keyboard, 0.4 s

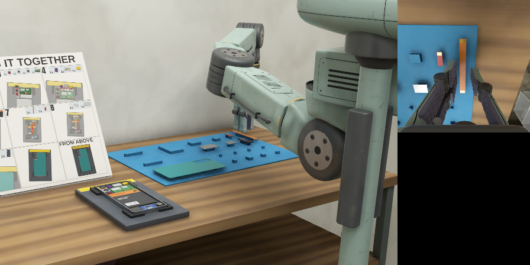R 143 432 1725, 0 100 0, 80 0 60, 23. Base. Camera 477, 1 26 97, 100 -3 0

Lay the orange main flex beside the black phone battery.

> f16 s2
